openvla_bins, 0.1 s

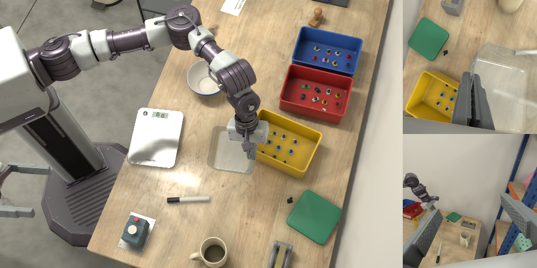R -353 121 1014, 100 7 -3, -7 70 -71, 104. L 152 74 1407, 18 73 66, -92 -10 37, 2. Camera 2401, -8 -41 -91

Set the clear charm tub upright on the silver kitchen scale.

128 128 128 128 128 128 255 111 129 139 124 123 132 1
